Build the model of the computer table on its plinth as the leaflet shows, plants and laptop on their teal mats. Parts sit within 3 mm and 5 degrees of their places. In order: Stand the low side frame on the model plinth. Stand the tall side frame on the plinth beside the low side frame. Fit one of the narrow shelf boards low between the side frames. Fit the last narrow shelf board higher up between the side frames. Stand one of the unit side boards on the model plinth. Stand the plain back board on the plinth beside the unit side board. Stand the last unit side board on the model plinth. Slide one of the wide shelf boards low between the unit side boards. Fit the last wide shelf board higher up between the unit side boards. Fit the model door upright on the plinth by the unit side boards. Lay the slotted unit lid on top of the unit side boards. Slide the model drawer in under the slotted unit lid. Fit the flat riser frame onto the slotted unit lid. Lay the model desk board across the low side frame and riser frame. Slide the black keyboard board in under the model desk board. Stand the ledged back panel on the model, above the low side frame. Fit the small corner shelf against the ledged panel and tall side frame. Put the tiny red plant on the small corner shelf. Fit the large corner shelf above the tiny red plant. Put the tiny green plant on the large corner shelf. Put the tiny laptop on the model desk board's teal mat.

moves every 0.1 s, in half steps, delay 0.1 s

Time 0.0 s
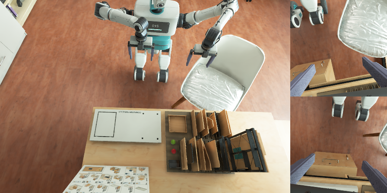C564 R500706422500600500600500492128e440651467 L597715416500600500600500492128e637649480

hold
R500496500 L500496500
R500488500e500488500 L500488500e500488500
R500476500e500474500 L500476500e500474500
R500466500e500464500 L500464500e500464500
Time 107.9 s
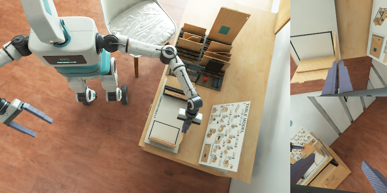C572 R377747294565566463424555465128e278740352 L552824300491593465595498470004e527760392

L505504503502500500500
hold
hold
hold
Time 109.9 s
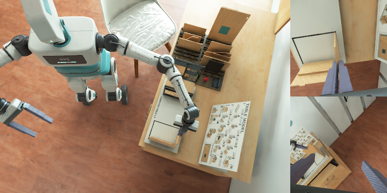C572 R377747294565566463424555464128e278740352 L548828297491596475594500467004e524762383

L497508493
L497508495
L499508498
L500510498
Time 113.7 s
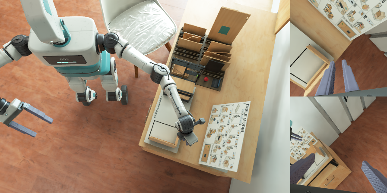C572 R377747294565566463424555464128e278740352 L552800282518596479544474414019e515753365

L492448473499546479500
L492464482499534485500
L493480488499520494500
L499492496499508498500
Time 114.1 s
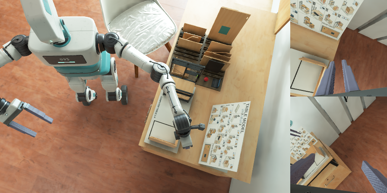C572 R377747294565566463424555464128e278740352 L550790277523593472511469406019e515749365

hold
L500500500
hold
B500500503
B500500510
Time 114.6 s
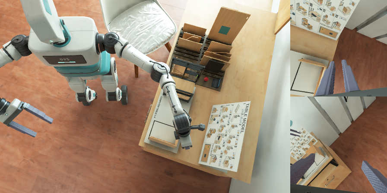C572 R377747294565566463424555464128e278740352 L550789276523593471509468406019e515749365

B500500521
R502500500 L503500503 B500500532
R504500501 B500500542
B500500550
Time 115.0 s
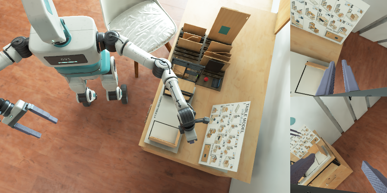C572 R383747293567566466426555461128e282740346 L556789284525593472514468406019e518749372

L501502502 B500500558
B500500565
R502500500 B500500571
B500500574
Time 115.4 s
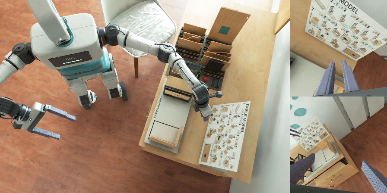C572 R408747294572566479435555448128e298740328 L580789319529593478532468411019e525749396

B500500576
B500500576
B500500576
B500500573
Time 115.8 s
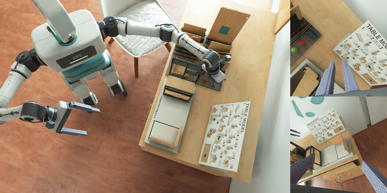C572 R438747302575566497449555434128e322740308 L599789366534593485552468420019e527749428

B500500569
B500500563
B500500556
B500500548
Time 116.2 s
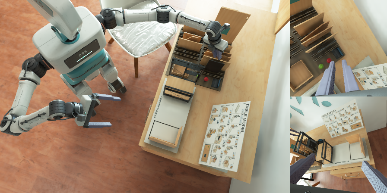C572 R462747314574566513464555424128e348740296 L606789412536593492568468433019e523749458

B500500539
L500498498 B500500529
R499500498 L499498496 B500500518
L499500496 B500500508
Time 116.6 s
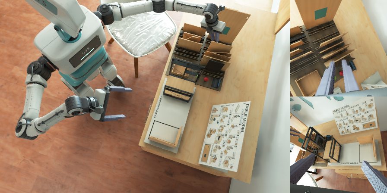C572 R475747324571566522474555420128e364740292 L606789439537593497575468443019e517749474

R497500497 L499500496
L500500498
hold
hold
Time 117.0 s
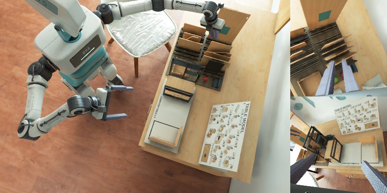C572 R476747325571566523475555420128e366740291 L605789441537593497576468443019e516749475

L502512500505510495500
L501524502513522489500
L503540505521536480500
L505554505526548475500
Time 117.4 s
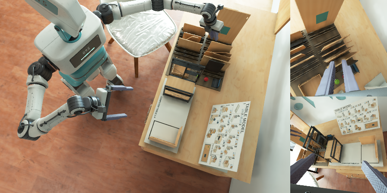C572 R476747325571566523475555420128e366740291 L606792441541591499570468436019e516751478

L505562503529556472500
L506564501531560470500
L506568501531564474500
L506568499528566478500
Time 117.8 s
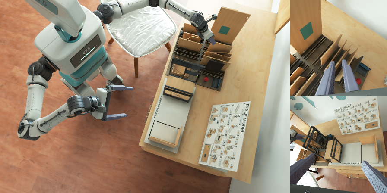C572 R476747325571566523475555420128e366740291 L607805442559581498531476408019e510757492

L505564497523564479500
L505558497521558482500
L502544499518544486500
L502530500512530491500
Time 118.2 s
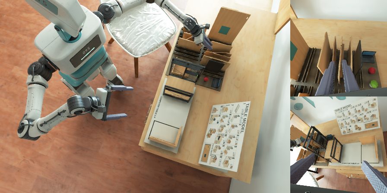C572 R476747325571566523475555420128e366740291 L608819442567573483481494402019e505759500

L500514498505516495500
hold
L500500500
hold
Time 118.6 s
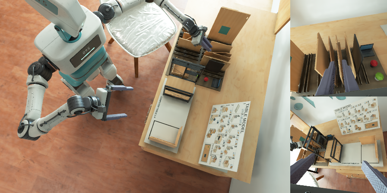C572 R476747325571566523475555420128e366740291 L608823441567570477467501406019e504759502

L502502500
L509510496500500502500
L518520492
L529530488
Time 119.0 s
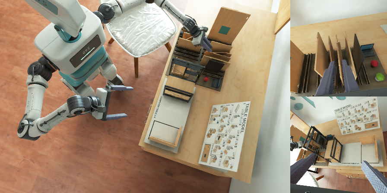C572 R476747325571566523475555420128e366740291 L610825441567571477467500406019e505760501

L536538488
L536540488
L535538490
L531532491
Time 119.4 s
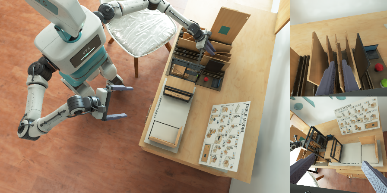C572 R476747325571566523475555420128e366740291 L616832439566571477467500406019e509765492

L525524491
L516516493
L509508496
hold
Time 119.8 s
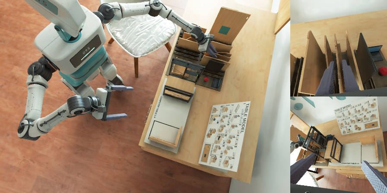C572 R476747325571566523475555420128e366740291 L622838437566571477467500406019e512769484

hold
L500500500500500500481
hold
L500500500
Le502494499
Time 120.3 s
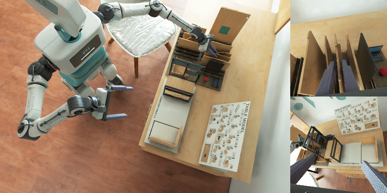C572 R476747325571566523475555420128e366740291 L622838437566571477467500406018e512770483

hold
hold
hold
hold
L500486500
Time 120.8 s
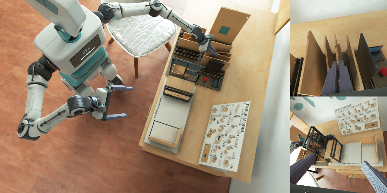C572 R476747325571566523475555420128e366740291 L622838437566571477467500406005e512769483

L500468500
L498442500
L496424499
L487408495
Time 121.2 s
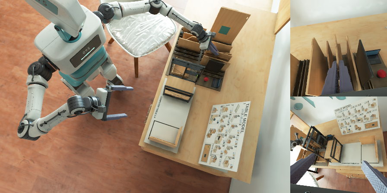C572 R476747325571566523475555420128e366740291 L622829436566571477467500406005e512766485

L477400493500500498500
L465392490501500496500
L457386484501502494500
L451384482503502495500
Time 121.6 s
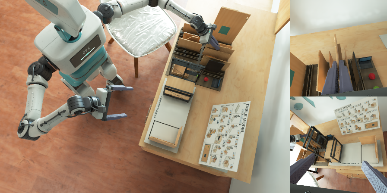C572 R476747325571566523475555420128e366740291 L616806434568570478467502406005e510759493

L449384480503502495500
L449384480503502495500
L449384482
Re500502500 L449384480501502496500e500474500
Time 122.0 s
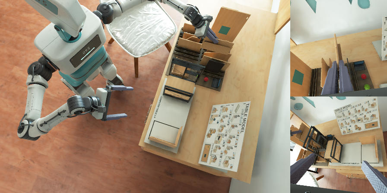C572 R476747325571566523475555420128e366740291 L604780431571567479466506406005e507753498

L450384478503502495500
L450386478503502495500
L447392471501502494500
L445408454501502496500
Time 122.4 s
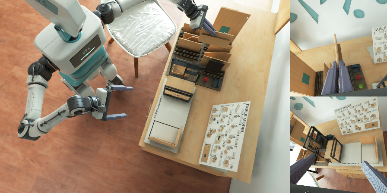C572 R476747325571566523475555420128e366740291 L595758427573565479466508406005e508748496

L441428435502504499500
L438450414502506499500
L437464399500508498500e522474433
L435472392500508500500e519470426
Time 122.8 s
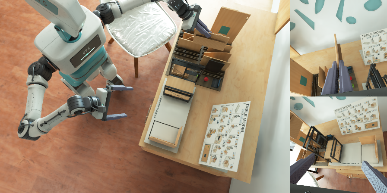C572 R476747325571566523475555420128e366740291 L580740410573564478463511408005e513742485

L435474392500508502500e514468421
L436482393500508502500
L438492397500508500500
L445518407500504500500
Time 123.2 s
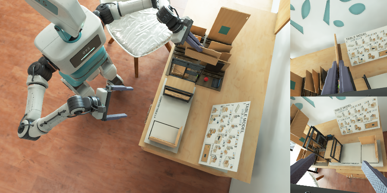C572 R476747325571566523475555420128e366740291 L565735386571565474457511410005e516736468

L453548417498502501500
L461578427497500503500
L466598433497496503500
L468606435497496505500
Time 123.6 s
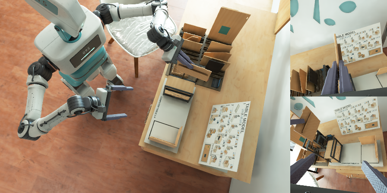C572 R476747325571566523475555420128e366740291 L556745370570565473457509410005e517737454

L468606435497496505500
L467606437497496503500
L467606437499496504500
L467604437499496504500
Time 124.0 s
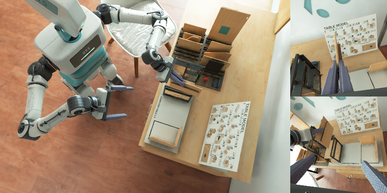C572 R476747325571566523475555420128e366740291 L548772354569567474460506408005e517747443

L469604437497496503500e484542447
L467604437497498503500e480542446
L467604437497498503500e474544443
L468606435497496503500
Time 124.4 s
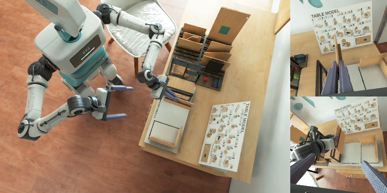C572 R476747325571566523475555420128e366740291 L542793342568569475463504407005e513757431

L467604437497496503500
L469598439497496503500
L472590444497496503500
L479568458497498503500
